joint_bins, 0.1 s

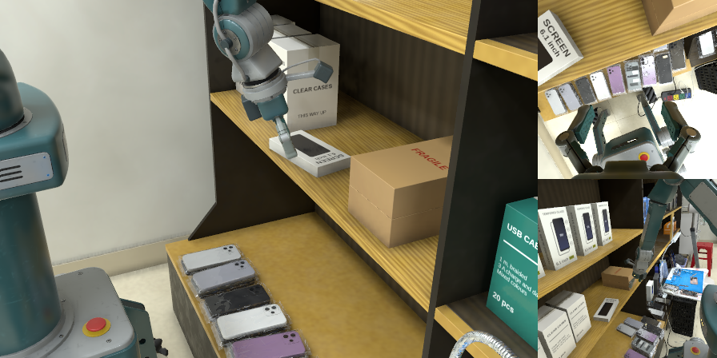R joints 19 37 124 44 -1 -41, 463 -152 101, 32 -12 -94, -38 -92 -1, 70. Camera 29 -901 488, 42 79 -46, 88 -47 -1

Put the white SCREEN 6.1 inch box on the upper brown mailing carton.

117 135 121 136 116 136 240
